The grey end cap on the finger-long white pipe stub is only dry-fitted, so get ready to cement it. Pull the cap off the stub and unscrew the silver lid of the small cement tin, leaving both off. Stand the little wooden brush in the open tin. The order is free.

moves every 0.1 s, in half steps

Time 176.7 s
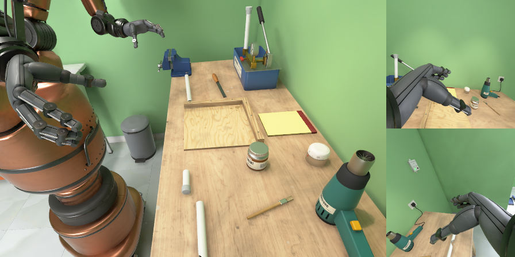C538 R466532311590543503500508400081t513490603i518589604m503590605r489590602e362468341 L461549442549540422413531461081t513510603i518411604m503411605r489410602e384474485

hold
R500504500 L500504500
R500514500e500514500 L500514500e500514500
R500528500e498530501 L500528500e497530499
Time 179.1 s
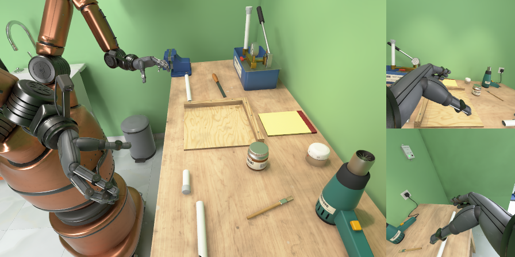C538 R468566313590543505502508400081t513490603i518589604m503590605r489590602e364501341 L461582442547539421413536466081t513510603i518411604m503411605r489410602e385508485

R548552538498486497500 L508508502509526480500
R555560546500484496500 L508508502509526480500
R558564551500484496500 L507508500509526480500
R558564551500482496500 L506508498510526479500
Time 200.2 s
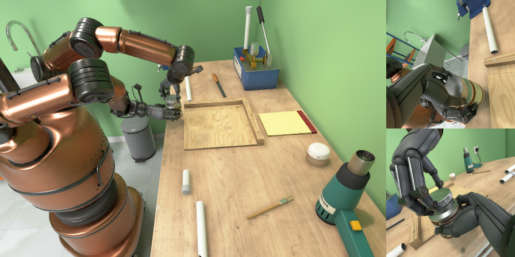C538 R474621440571534561565500424058t512504604i517574605m504575605r490574602e433556379 L474609444500600500572501431052t513495605i517431605m503430605r490434602e418542426

R502502499 L506464494500512500500
R515502486 L511472488499522498500
R531500471500502500500 L515490483500532500500
R551498453 L519500481500538500500
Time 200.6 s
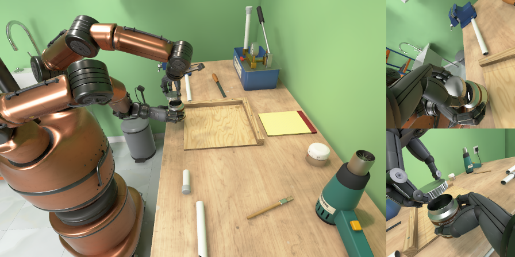C538 R478622436572534561565500424058t512504604i517574605m504575605r490574602e433556377 L477604441500600500557500418052t513495605i517431605m503430605r490434602e417540424

R563498443500502500500 L520502480500538500500
R569498437500504500500 L520502480500538500500
R570500434t507554478r500492500 L519502481500538500500
R571500436500502500500 L520502483499538498500
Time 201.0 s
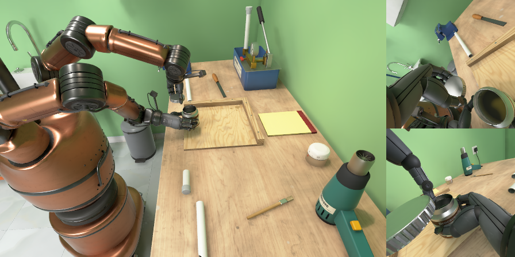C538 R494622423573534559563500422058t513504604i517574605m504575605r489574602e433554367 L481605437499600500532500405052t513495605i517431605m503430605r490434602e415540421

R571498436500504500500 L519502481499538498500
R571496436 L519504481500538500500
R571498436500502500500 L519504481500538500500
R571500433500504500500 L519506481501538497500
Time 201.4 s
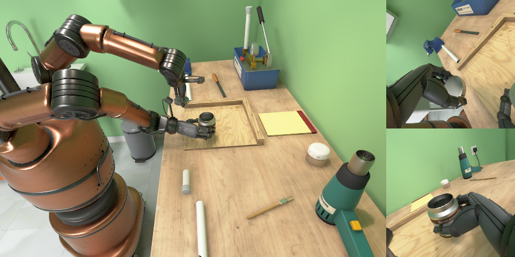C538 R509622409574534558561500421058t515505604i517575605m503575605r489574602e432554359 L486606433500600500503500400052t513495605i517431605m503430605r490434602e413538419

R570498434 L518508484501538497500
R571498436500502500500 L518510484500538500500
R571498436500504500500t502554479i500466493 L515512483500538500500
R571498436 L516514485500538500500
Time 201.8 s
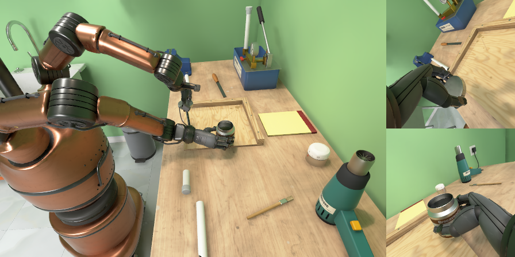C538 R525622394576534556559501420058t515505604i518575605m503575605r489574602e432557354 L489609429500600500475500403052t513495605i517431605m503430605r490434602e411536418

R571498436500504500500 L515514486500538500500
R571498436 L513518487500538500500
R567500438500504500500 L511520488499538498500
R561506442 L512520490499538498500
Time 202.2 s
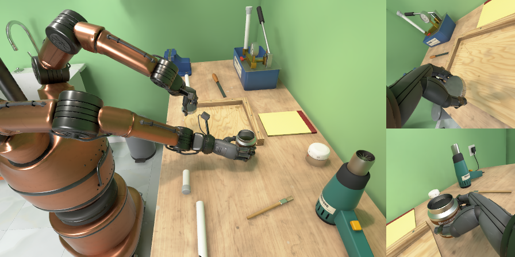C538 R540622381577534554558501418058t514504604i518574605m504575605r489574602e433564352 L493613426500600500449500414052t513495605i517431605m503430605r490434602e409534418

R553516452 L510520489500538500500t500483499m502506499r500502500
R538526464 L509522492500538500500
R524530478 L509522492500538500500
R511526491 L509522492500536500500
